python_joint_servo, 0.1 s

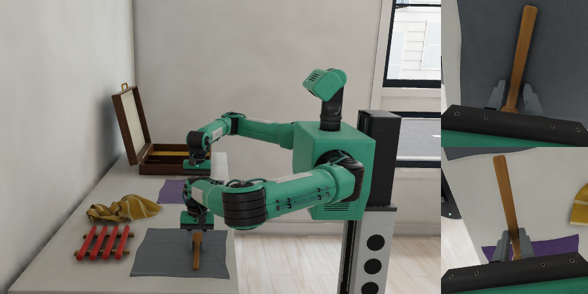R joints 93 42 -91 112 -88 89 -20, 534 -160 106, 1 1 -100, 100 0 1, 17. L joints 94 40 -106 113 87 -76 -17, 520 155 19, 1 -1 -100, 100 1 1, 35. Torso joints 579. Base. Camera 465 1367 686, -2 -97 -25, -100 1 2
right.servo_j([1.624, 0.731, -1.592, 1.947, -1.535, 1.557, -0.357])
right.gripper.move(0.017)
left.servo_j([1.637, 0.702, -1.843, 1.973, 1.517, -1.331, -0.288])
left.gripper.move(0.035)
torso.move(0.579)
base.move(0.000, 0.000, 0.000)

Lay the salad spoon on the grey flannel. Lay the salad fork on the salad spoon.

right.servo_j([1.624, 0.724, -1.591, 1.945, -1.535, 1.558, -0.351])
right.gripper.move(0.012)
left.servo_j([1.645, 0.706, -1.837, 1.976, 1.526, -1.339, -0.290])
